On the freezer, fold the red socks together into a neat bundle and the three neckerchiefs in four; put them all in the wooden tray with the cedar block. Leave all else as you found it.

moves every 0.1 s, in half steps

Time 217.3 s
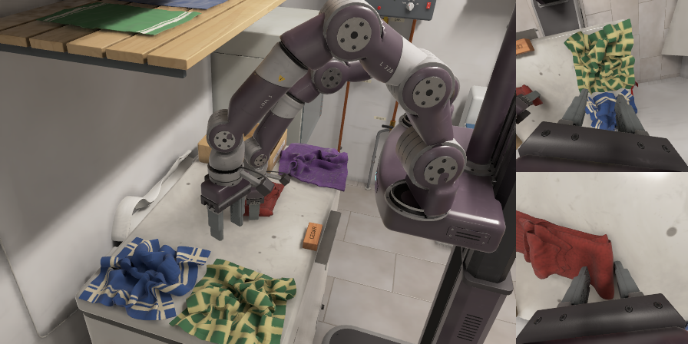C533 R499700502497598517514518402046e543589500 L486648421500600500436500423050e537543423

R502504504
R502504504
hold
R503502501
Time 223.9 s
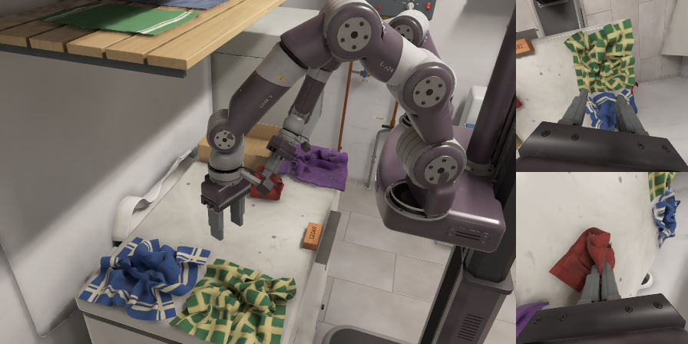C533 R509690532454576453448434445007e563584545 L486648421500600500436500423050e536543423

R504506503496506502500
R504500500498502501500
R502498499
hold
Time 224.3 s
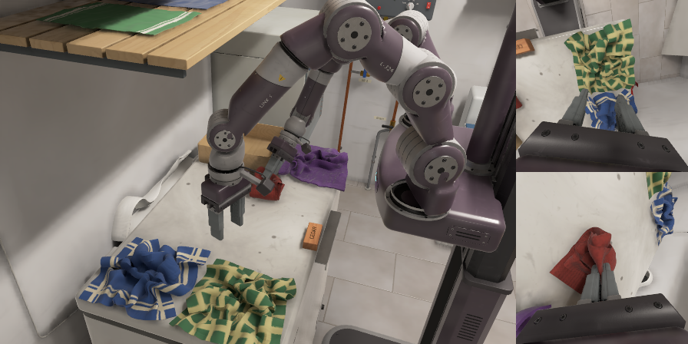C533 R510691533453574453447433448007e564586545 L486648421500600500436500423050e537543423

hold
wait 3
R506500506495496503500
R509502511490492508500
R510504515490490510500
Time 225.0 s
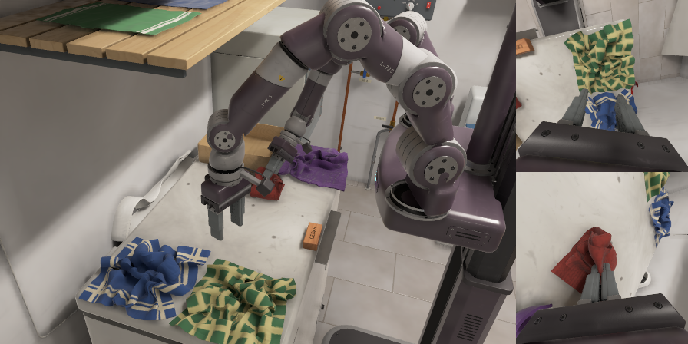C533 R510691534452571449451430448007e564588548 L486648421500600500436500423050e536543423

R510506515491490509500
R507504512494494506500
R505502509
hold
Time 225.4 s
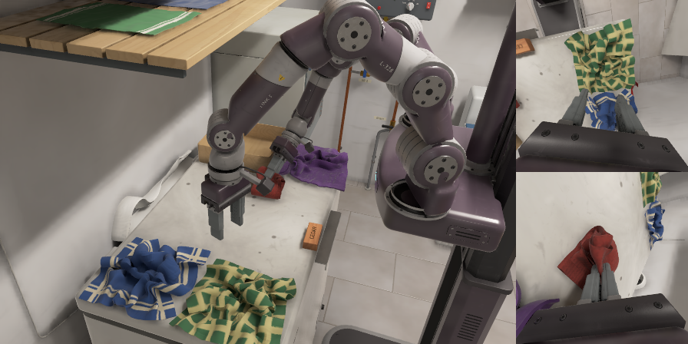C533 R512693537452567443457426449007e565592552 L486648421499600500436500423050e537543423

hold
hold
R502496499500498500511
R502494499500498500521
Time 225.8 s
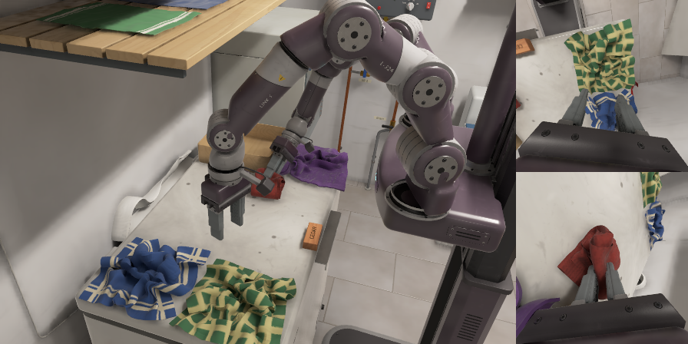C533 R512692537453567443457426449028e565592552 L486648421500600500436500423050e537543423

R502494499
R503494501
R508494510
R514494522
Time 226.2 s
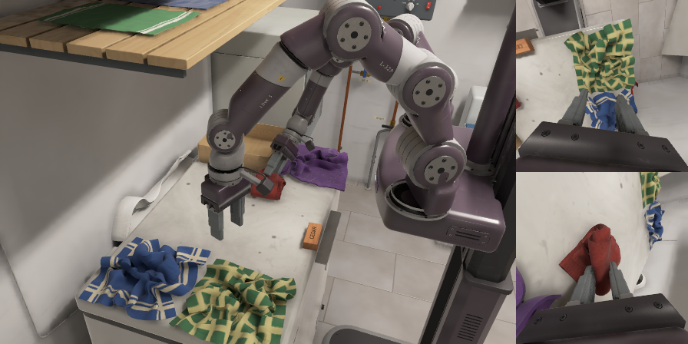C533 R513691538453567443457426449028e565591552 L486648421500600500436500423050e537543423

R520490528
R523484529
R520476528510496492500
R517470523518492488532
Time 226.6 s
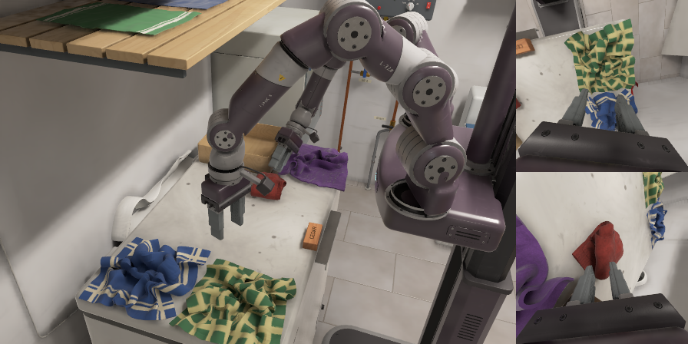C533 R517687545456571445455430444030e568587555 L486648421500600500436500423050e536543423

R511468512520492487500
R505470502518492488500
R502472495517490486500
R498472492517490486500
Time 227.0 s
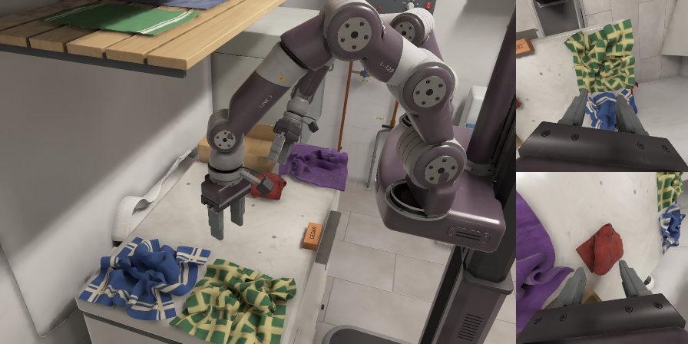C533 R517681545467582454453443433060e568576551 L486648421500600500436500423050e536543423

R497472490520490487500
R498474488522488486500
R498478485522488486500
R496484484522488486500
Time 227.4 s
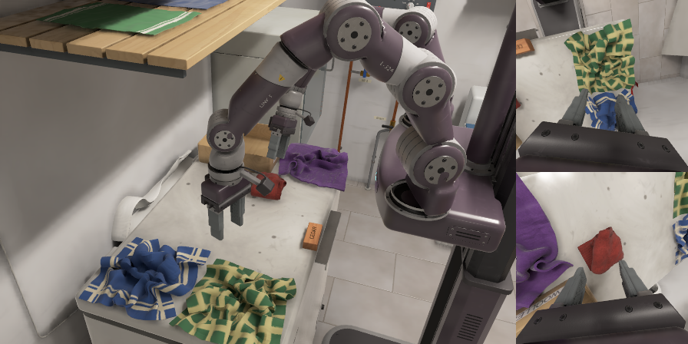C533 R516676543479592466454460421060e565568544 L486648421500600500436500423050e537543423

R492488482523488487500
R490490478525488486500
R488490475525488488500
R486490471524488489500
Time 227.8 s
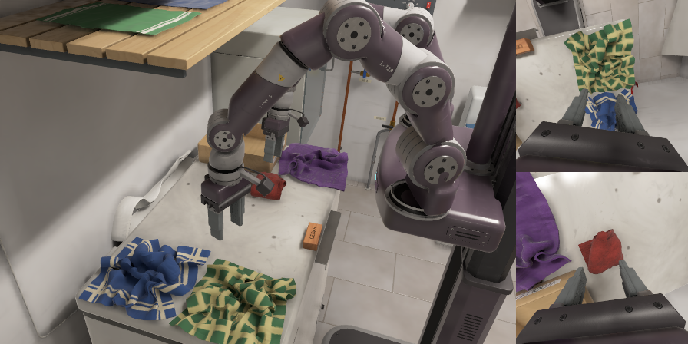C533 R513674538491598482459480411060e561564535 L486648421500600500436500423050e537543423

R485492469522490490500
R484494468520490491500
R485496469518490492500
R487498473517492493500
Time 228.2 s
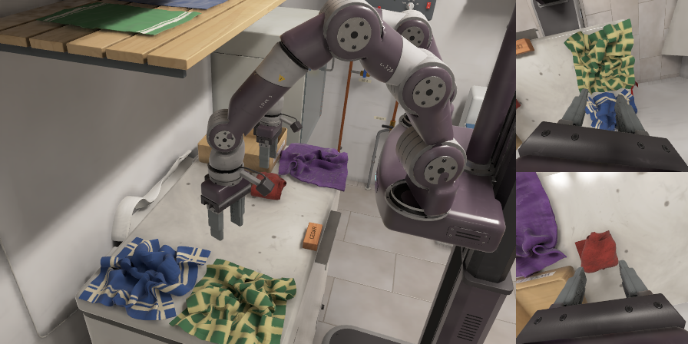C533 R509673530499600497465497406060e556563525 L486648421499600500436500423050e537543423

R493498483510496497500
hold
hold
hold
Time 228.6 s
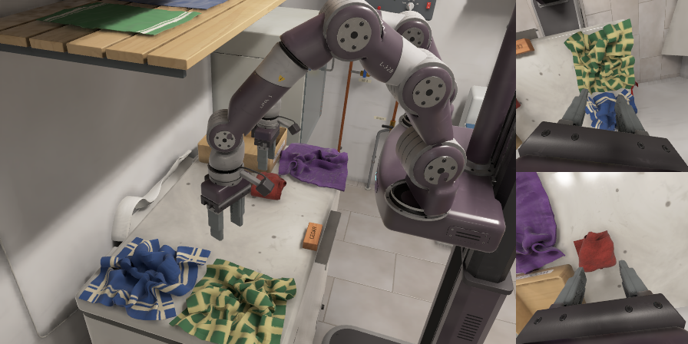C533 R509673529500600500466500406060e555564522 L486648421500600500436500423050e537543423

hold
R499504489507500496496
R495510478513500495500
R493516474518500495500
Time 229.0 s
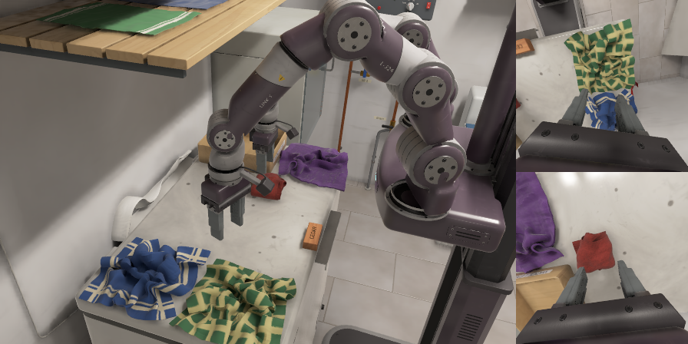C533 R508675526502600507466507406056e554565519 L486648421499600500436500423050e537543423

R495522475519500494500
R497528481521500493500
R499534487520500491500
R501538493520498491500
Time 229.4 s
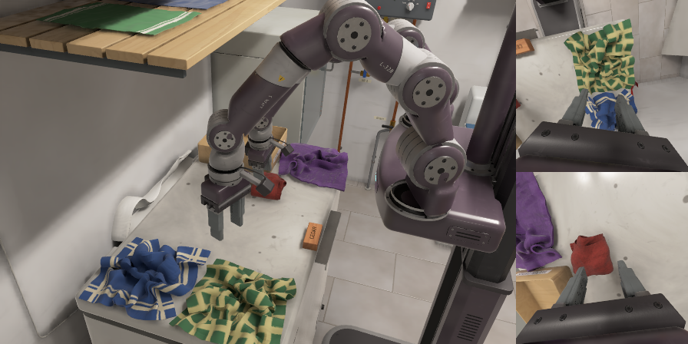C533 R507682522509597522467524409056e549573512 L486648421499600500436500423050e537543423

R502540499521498493500
R505542504518500495500
R507546508514500497500
R508548514512500498500
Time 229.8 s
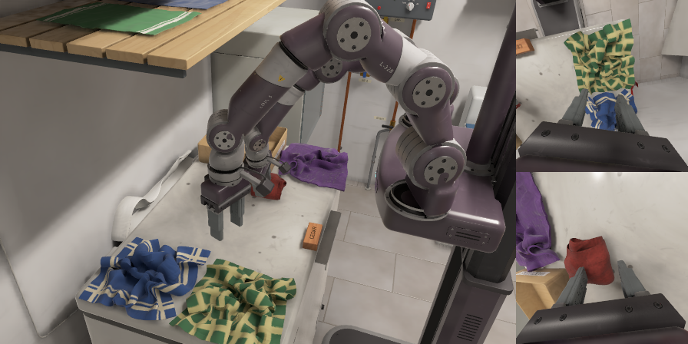C533 R507692523513593535468537413056e545585507 L486648420499600500436500423050e537543423

R509546516510500497500
R506528511
hold
hold
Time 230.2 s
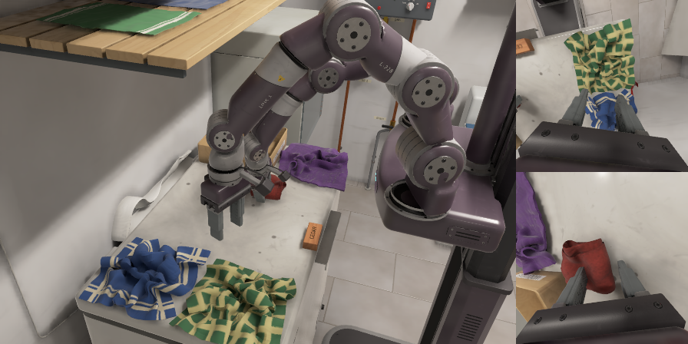C533 R508698525515591538469541414056e543591507 L486648421500600500436500423050e537543423

hold
hold
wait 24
R504500503
R504502503
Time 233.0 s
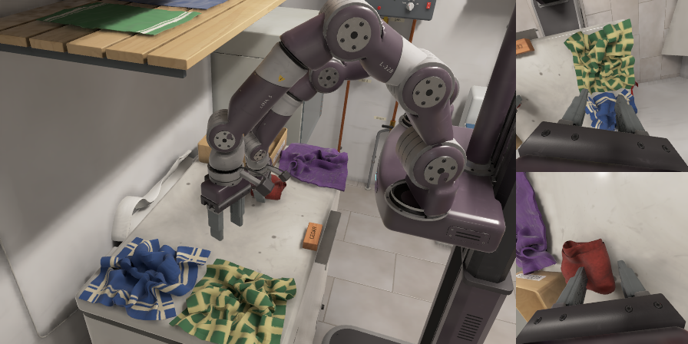C533 R508698525515591538469540414056e544591507 L486648421500600500436500423050e537543423

hold
hold
R503500501
R503502501500500500492
hold
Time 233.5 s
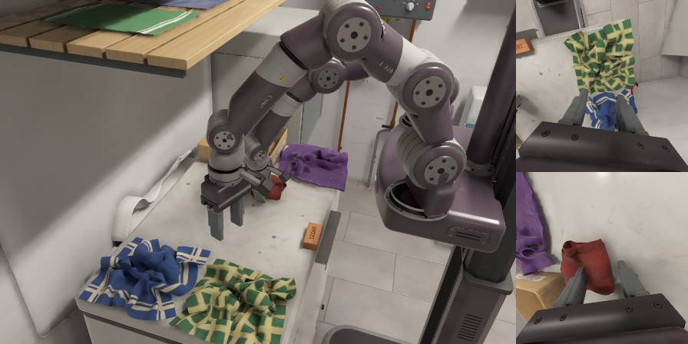C533 R508698525515591538469541414055e543592507 L486648421500600500436500423050e537543423

R502500499500500500485
R501500497
R501502497501500502491
R501502497
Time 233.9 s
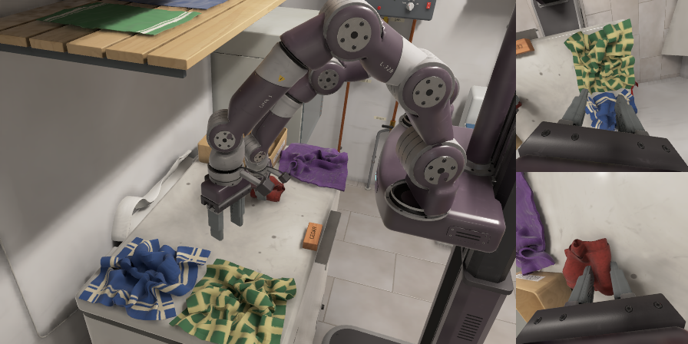C533 R508699524514591538469541414032e543592506 L486648421500600500436500423050e537543423

R501504497498500501492
hold
R502504499500500500490
R501504497
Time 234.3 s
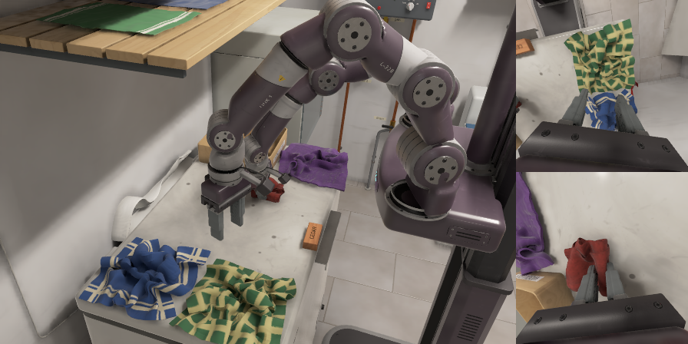C533 R507699524514591539469541414019e543593506 L486648421499600500436500423050e536543423

R500506496498500501491
hold
R503506496497500499492
R502506495497500499492
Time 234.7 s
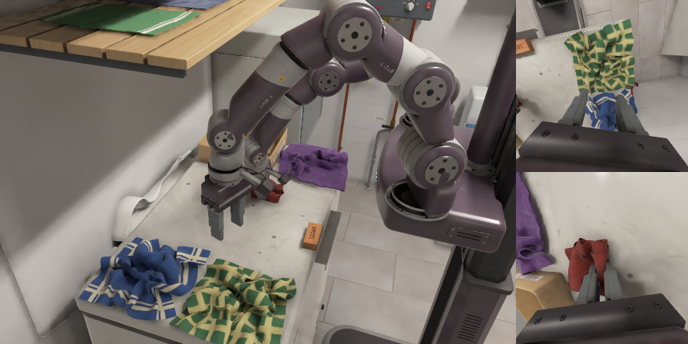C533 R507698523515591539469541414014e543593505 L486648421499600500436500423050e536543423

R500508496498498501493
R502508499498498501493
R504508500498500501493
hold
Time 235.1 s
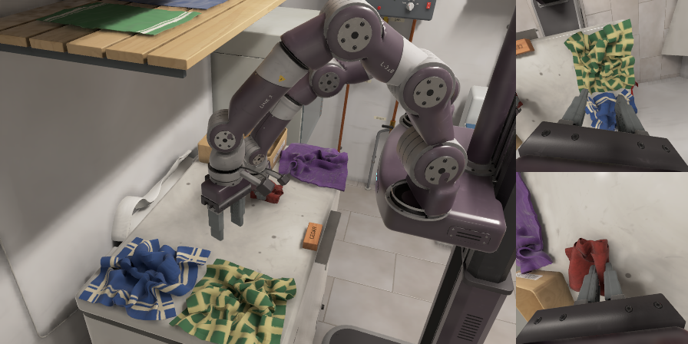C533 R507698522514591539469542415014e543593505 L486648420499600500436500423050e536543423

hold
hold
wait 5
R501496502500500500500
R504482503497498499500
